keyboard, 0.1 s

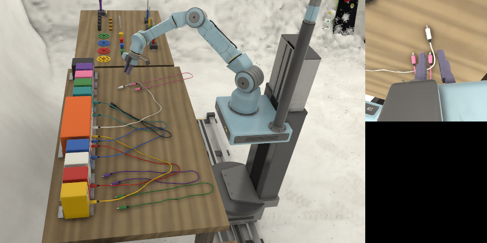R -228 1043 1741, -34 90 -26, -61 0 80, 21. Base. Camera 1138, 4 62 79, 100 -7 0

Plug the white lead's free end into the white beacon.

> a3 f8 s2
